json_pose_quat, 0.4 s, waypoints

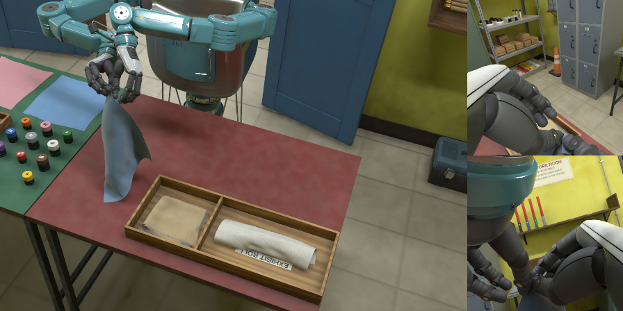R 639 -28 1114, 63 71 -29, 75 -47 48, 0, tips 16 43 122, 21 55 125, 4 54 124. L 652 12 1112, 57 -14 -81, -37 -92 -10, 15, tips 15 -32 124, 21 -62 126, 4 -62 125. Base. Camera 1621 640 2025, -68 -20 -70, -34 94 6
{"right": {"position": [0.639, -0.028, 1.114], "rotation": [0.095, -0.624, -0.508, -0.586], "gripper": 0.000, "thumb": [0.016, 0.043, 0.122], "index": [0.021, 0.055, 0.125], "middle": [0.004, 0.054, 0.124]}, "left": {"position": [0.652, 0.012, 1.112], "rotation": [0.009, 0.932, -0.195, 0.305], "gripper": 0.015, "thumb": [0.015, -0.032, 0.124], "index": [0.021, -0.062, 0.126], "middle": [0.004, -0.062, 0.125]}, "base": [0.000, 0.000, 0.000]}

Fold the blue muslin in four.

{"right": {"position": [0.638, -0.028, 1.114], "thumb": [0.017, 0.053, 0.119], "index": [0.021, 0.047, 0.121], "middle": [0.004, 0.053, 0.123]}, "left": {"position": [0.640, 0.018, 1.129], "gripper": 0.023, "thumb": [0.015, -0.028, 0.124], "index": [0.021, -0.066, 0.126], "middle": [0.004, -0.066, 0.125]}}
